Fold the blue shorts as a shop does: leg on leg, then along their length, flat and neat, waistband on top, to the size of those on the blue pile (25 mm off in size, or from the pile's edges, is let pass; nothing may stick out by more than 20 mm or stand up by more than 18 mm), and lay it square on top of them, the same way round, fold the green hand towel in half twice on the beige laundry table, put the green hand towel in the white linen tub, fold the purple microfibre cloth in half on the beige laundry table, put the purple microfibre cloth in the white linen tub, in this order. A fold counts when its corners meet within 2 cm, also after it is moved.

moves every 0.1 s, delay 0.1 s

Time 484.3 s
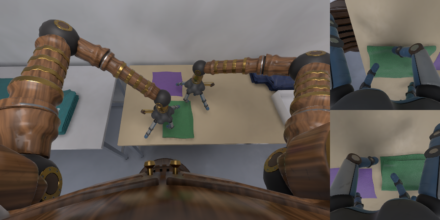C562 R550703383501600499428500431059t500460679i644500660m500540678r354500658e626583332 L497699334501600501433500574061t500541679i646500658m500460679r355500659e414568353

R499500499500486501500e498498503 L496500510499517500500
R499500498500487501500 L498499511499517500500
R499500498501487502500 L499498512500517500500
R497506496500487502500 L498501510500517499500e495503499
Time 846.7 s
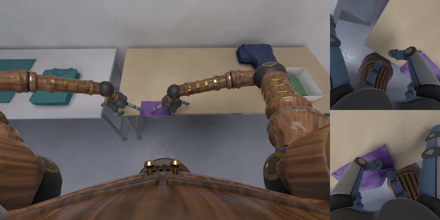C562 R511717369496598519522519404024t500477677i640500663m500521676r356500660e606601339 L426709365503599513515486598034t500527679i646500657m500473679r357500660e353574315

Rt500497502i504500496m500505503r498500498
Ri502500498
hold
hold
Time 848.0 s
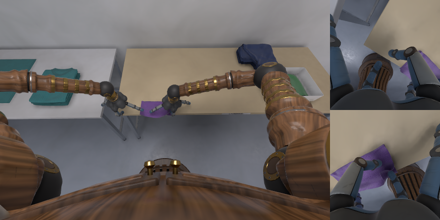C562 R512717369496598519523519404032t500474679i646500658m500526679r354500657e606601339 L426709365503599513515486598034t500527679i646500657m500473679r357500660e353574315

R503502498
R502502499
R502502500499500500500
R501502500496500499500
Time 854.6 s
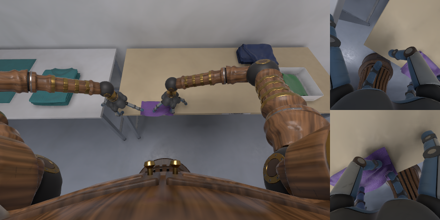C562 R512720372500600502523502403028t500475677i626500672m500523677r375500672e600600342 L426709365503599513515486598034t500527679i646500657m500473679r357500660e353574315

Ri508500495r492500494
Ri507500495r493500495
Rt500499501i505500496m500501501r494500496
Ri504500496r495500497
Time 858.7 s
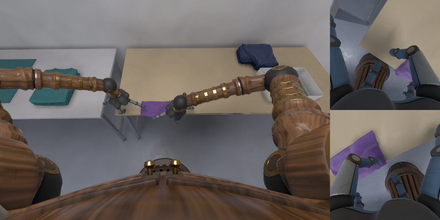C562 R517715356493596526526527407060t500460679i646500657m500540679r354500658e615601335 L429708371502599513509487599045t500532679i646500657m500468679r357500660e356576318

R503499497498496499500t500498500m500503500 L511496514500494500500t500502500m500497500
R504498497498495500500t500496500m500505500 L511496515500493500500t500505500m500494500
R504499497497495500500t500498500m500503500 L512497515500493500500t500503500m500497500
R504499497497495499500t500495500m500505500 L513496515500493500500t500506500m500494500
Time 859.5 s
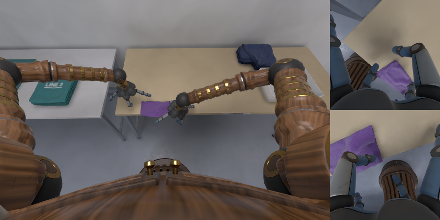C562 R519715354492598518540520410078t500451679i646500657m500549679r354500658e615594337 L439705384499599513486487598065t500543679i646500657m500458679r357500660e366580327

R504498498497494498500t500498500m500503500 L515498516500491500500t500503500m500497500
R504498498497494499500t500495500m500505500 L515499515500491500500t500505500m500495500
R505498498497494499500t500498500m500502500 L517499516501490500500t500503500m500497500
R505498498497494498500t500495500m500505500 L517499516500490501500t500505500m500494500
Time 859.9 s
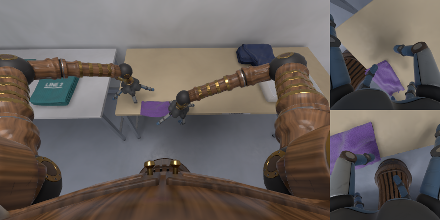C562 R521714353493599513548515414087t500447679i646500657m500553679r354500658e614589339 L445705392497599511472488595076t500548679i646500657m500453679r357500660e373583332

R505498498497493498500t500498500m500502500 L517498517500490500500t500502500m500497500
R505497498497493498500t500495500m500505500 L517498517500490500500t500505500m500494500
R505497499497494498500t500498500m500502500 L517499516501490500500t500503500m500497500e523505513
R505498499497494498500t500495500m500505500 L518499514501490500500t500506500m500494500
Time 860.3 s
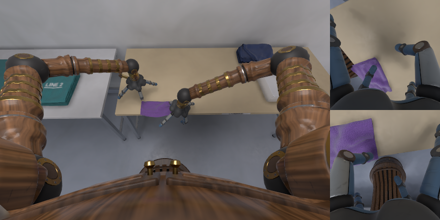C562 R523714352495600508557509419095t500442679i646500657m500557679r354500658e612584341 L453705399495599510457489590086t500553679i646500657m500447679r357500660e382586337

R505498499497493498500t500498500m500502500 L519499513500489500500t500503500m500498500
R505497499497493497500t500495500m500505500 L519499511500489500500t500506500m500494500
R504497499497493497500t500498500m500503500 L518499509500490500500t500502500m500497500
R504497499498493498500t500495500m500506500 L519498506500490500500t500505500m500494500
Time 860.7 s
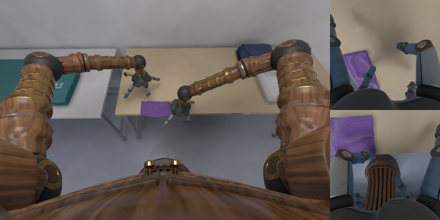C562 R525713352498600503566504425104t500438679i646500657m500561679r354500658e610580343 L461705405493599509443489581097t500558679i646500657m500442679r357500660e391588342

R505498499498494498500t500498500m500503500 L519499503501490500500t500502500m500497500
R505498499497494497500t500495500m500505500 L519500500501490500500t500506500m500494500e519504507
R504497500497493497500t500498500m500502500 L519500498500490499500t500503500m500498500e518504506
R504497500498493497500t500495500m500505500 L520500496500490499500t500506500m500494500
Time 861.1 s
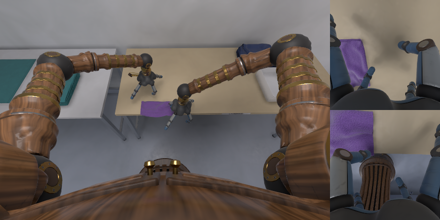C562 R528712352501600499573498432113t500434679i646500657m500566679r354500658e607576345 L469705407492599508431489571106t500563679i646500657m500437679r357500660e399590344

R504497500498494497500t500498500m500503500 L519502495500490500500t500502500m500497500
R504497500498494497500t500495500m500505500 L520504494500490500500t500506500m500494500
R504497500498494498500t500498500m500503500 L519504494500491500500t500502500m500497500
R503498500499495498500t500495500m500505500 L519504495t500506500m500494500
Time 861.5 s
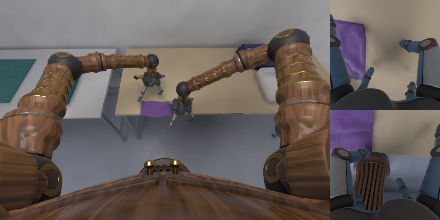C562 R530711352506600496579493440122t500429679i646500657m500571679r354500658e604573347 L478706405492599506420490559117t500568679i646500657m500432679r357500660e406593346

R503498499499497498500t500498500m500503500 L518503496t500502500m500497500
R503498498t500495500m500505500 L517504495500500499500t500506500m500494500e515503503
R503499498500499499500t500497500m500503500 L515504494t500502500m500497500
R503500497t500495500m500505500 L513503492t500506500m500494500
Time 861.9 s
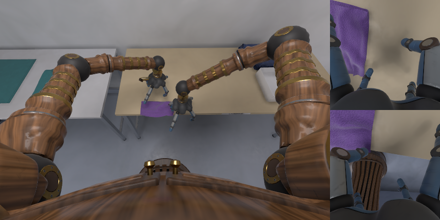C562 R531710352508600494582490444130t500425679i646500657m500575679r354500658e603572347 L486708403492600505418490556127t500573679i646500657m500427679r357500660e412595347

R502499497t500497500m500503500 L512504489t500502500m500498500
R502499497t500495500m500505500 L510504488t500506500m500494500
R502500497t500498500m500503500 L509504489t500502500m500497500
R501500497t500496500m500505500 L508504491t500506500m500493500
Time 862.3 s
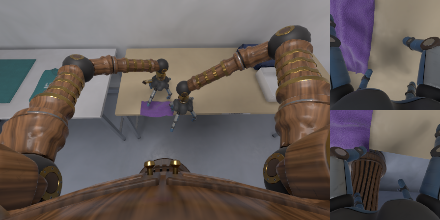C562 R532710352509599494583490445140t500420679i646500657m500580679r354500658e604571347 L491710399492600505418490556137t500578679i646500657m500422679r357500660e415597347

R501500497t500497500 L508504492t500505500
L507504492
R500499498 L507504492
R500499498 L506504493
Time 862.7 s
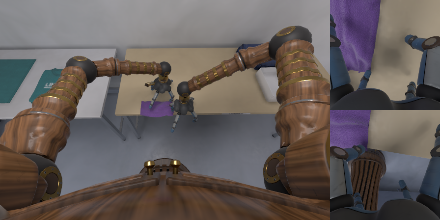C562 R533711351509599494583490445148t500416679i646500657m500584679r354500658e604572347 L495712396492600505418490556149t500584679i646500657m500416679r357500660e417598347

L504503494
L502501497
hold
hold
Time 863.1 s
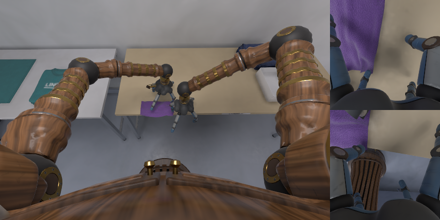C562 R533711351509599494583490445149t500416679i646500657m500584679r354500658e605572347 L497714394492600505418490556150t500585679i646500657m500416679r357500660e418600347

hold
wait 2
R498499499 L499499499
hold
hold
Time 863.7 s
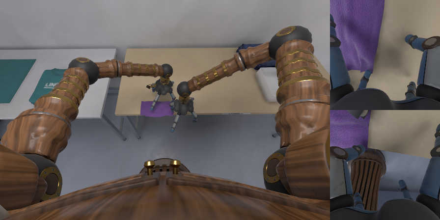C562 R533711351509599494583490445149t500416679i646500657m500584679r354500658e604572347 L497714394492600505418490556150t500585679i646500657m500416679r357500660e418600347

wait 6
R500499498t500498500m500502500 L500501498
R501499497 L500504498
R501499497500501500500t500496500m500504500 L500505498
R501499497t500498500m500502500 L500504499
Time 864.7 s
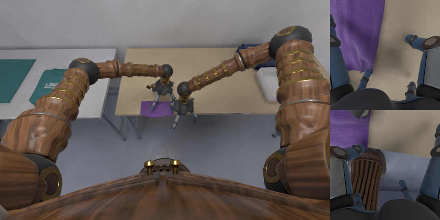C562 R533710350509599494583490445151t500414679i646500657m500586679r354500658e605572347 L497715394492600505418490556150t500585679i646500657m500416679r357500660e419600347

R501499497500501500500t500496500m500504500 L500503499
R501500498t500498500m500502500 L500503498
R501500499t500496500m500505500 L499502498
R501499500500501500500t500498500m500502500 L499501499
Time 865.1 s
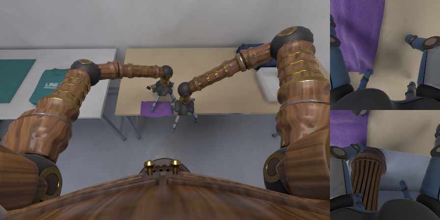C562 R534710350508599494582490443159t500410679i646500657m500589679r354500658e605572347 L497717394492600505418490556150t500585679i646500657m500416679r357500660e419601346

R500499502t500496500m500505500 L499501500
R500500503501501500500 L500500501500500500500e505499501
R499501504501501500500 L499500502e506499502
R498501506500501500500 L499500503
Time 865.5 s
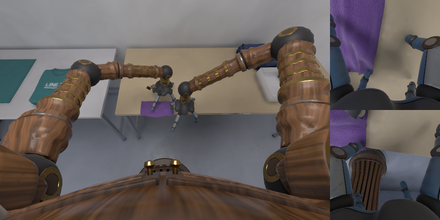C562 R534711351508600494581490442168t500406679i646500657m500594680r354500658e606572346 L498717394493600505418491556150t500585679i646500657m500415679r357500660e420601347

R497500507500501500500 L499500503
R497500507500502500500 L499500504
R498501507 L499500505
R498501507e495501502 L499500505m499501500
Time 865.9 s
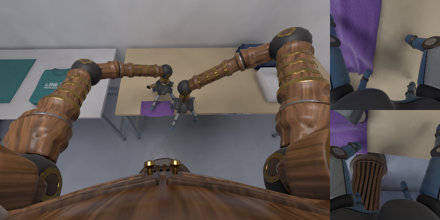C562 R533711354508600494580490440169t500406679i646500657m500595680r354500658e605572347 L497717396493600505418491556151t500585679i646500657m501415679r357500660e420601347

R497500508501501500500e495501502 L499499505
R497500508e495501502 L499499505
R497501507500501500500 L500500505m499501500
R498501508500501500500 L500500505
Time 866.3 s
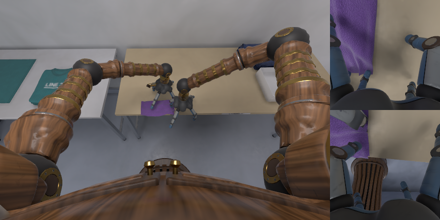C562 R532712358508600494579490439169t500406679i646500657m500595680r354500658e603573347 L497717399493600505418491556150t500585679i646500657m500415679r357500660e422601347

R498500507 L499499505
R498500506500501500500 L499499504
R498500505 L499500503
R498500504501501500500 L499500503
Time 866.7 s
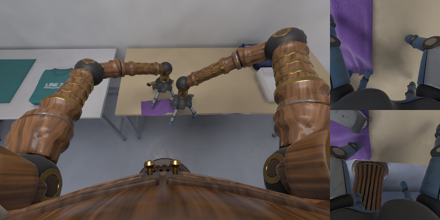C562 R532712361508600494578490438169t500406679i646500657m500595680r354500658e602573348 L497717401492600505418491556150t500585679i646500657m500415679r357500660e423601347

R498500503 L499500502
R498500503 L500500501m500501501
R499500501
hold
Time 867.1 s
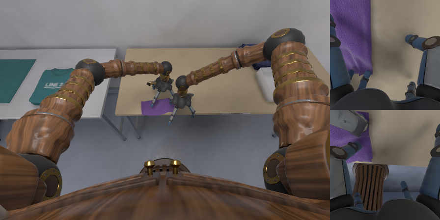C562 R531713363508600494578491438169t500406679i646500657m500595680r354500658e602574348 L497717403493600505418491556150t500585679i646500657m500415679r357500660e424601347

hold
Lm499501500
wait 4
Lm499500500
hold
R500502499
R501504499
R501505499
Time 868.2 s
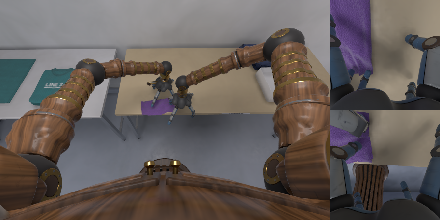C562 R531713363508600495578491438169t500406679i646500657m500595680r354500658e602574348 L497717403493600505418491556150t500585679i646500657m500415679r357500660e424602347

R501505499
R501505499
R501504499 Lm498500500
R500502499
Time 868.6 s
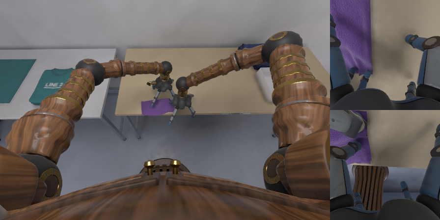C562 R532716363508600494578491438169t500406679i646500657m500595680r354500658e602576348 L497717403493600505418491556150t500585679i646500657m500415679r357500660e424602347

R500501499
R500501498
R500500496
R500499495 Lm500500501
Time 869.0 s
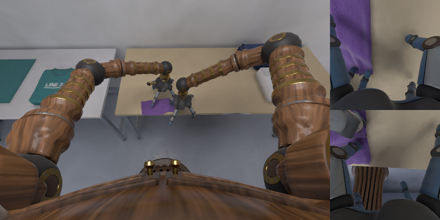C562 R532717363508600495578491438169t500406679i646500657m500595680r354500658e602577347 L497717403493600505418491556150t500585679i646500657m499415679r357500660e424602347

R500499495
R500499495
R500499494 L499500499
R500500494
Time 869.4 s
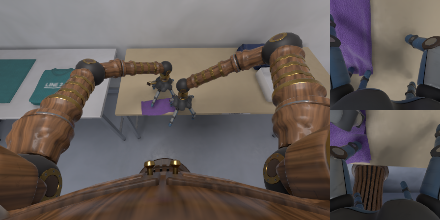C562 R532717361508600495578491438169t500405679i646500657m500595680r354500658e602577347 L497717403493600505418491556150t500585679i646500657m499415679r357500660e424601347

R500500495
R500499496 Lm500501500
R501499496
Lm500501499
